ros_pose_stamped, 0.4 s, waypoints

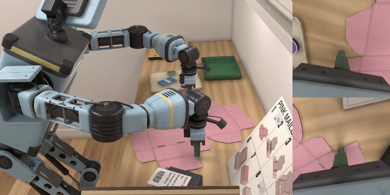R 635 -246 26, 0 0 -100, -1 -100 0, 0. L 631 159 29, 1 0 -100, 0 -100 0, 0. Base. Camera 576 -1160 764, -10 87 -48, 99 7 -8
right_pose: {position: {x: 0.6350, y: -0.2461, z: 0.0262}, orientation: {x: 1.000, y: -0.005, z: -0.001, w: 0.000}}
right_gripper: {position: 0.0000}
left_pose: {position: {x: 0.6310, y: 0.1591, z: 0.0287}, orientation: {x: -1.000, y: 0.002, z: -0.003, w: 0.002}}
left_gripper: {position: 0.0000}
base: {forward: 0.0000, left: 0.0000, turn_left: 0.000}

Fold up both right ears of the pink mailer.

right_pose: {position: {x: 0.6273, y: -0.2382, z: 0.0263}, orientation: {x: 1.000, y: -0.006, z: 0.001, w: 0.001}}
left_pose: {position: {x: 0.6193, y: 0.1476, z: 0.0287}, orientation: {x: -1.000, y: 0.001, z: -0.004, w: 0.003}}
base: {forward: 0.0000, left: -0.0001, turn_left: 0.000}
